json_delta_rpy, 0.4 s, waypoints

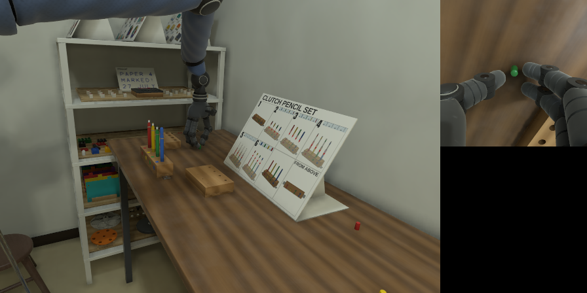R 873 109 31, 1 0 -100, -99 -16 -1, 22, tips 0 -23 176, 15 21 178, -15 22 178. Base. Camera 178 -846 412, 62 72 -32, 77 -64 5

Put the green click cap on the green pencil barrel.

{"arm": {"position": {"x": -0.3, "y": 0.3, "z": -4.9}, "rotation": {"roll": 0.2, "pitch": -0.1, "yaw": -0.1}, "grip": 0.15, "thumb": {"thumb_x": 0.0, "thumb_y": -0.2, "thumb_z": 0.1}, "index": {"index_x": 0.0, "index_y": -0.1, "index_z": -0.5}, "middle": {"middle_x": 0.0, "middle_y": -0.3, "middle_z": -0.8}}, "base": {"forward": -0.2, "left": 0.2, "turn_left": 0.0}}
